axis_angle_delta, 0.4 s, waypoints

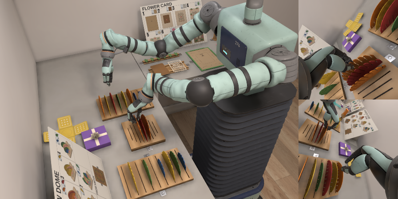R 584 -220 172, 0 0 -100, 53 85 0, 5, tips 12 26 104, 13 52 105, 5 37 62. L 522 -12 97, -5 6 -100, -100 -3 4, 0, tips 13 -35 105, 18 -45 105, 3 -46 105. Base. Camera 721 828 972, -22 -72 -66, -94 33 -4

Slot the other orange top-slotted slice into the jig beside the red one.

right position: 0.0 0.1 0.0; rotation: -0.96 -0.26 0.10 0.3; gripper: 0.6; thumb: 0.0 0.0 0.0; index: -0.1 0.0 0.0; middle: 0.0 0.0 0.0
left position: -0.2 -0.1 -0.6; rotation: -0.31 0.95 0.00 1.3; thumb: 0.1 -0.9 -0.4; index: -0.1 0.6 -0.2; middle: 0.0 0.3 -0.1
base: 0.1 0.0 0.0
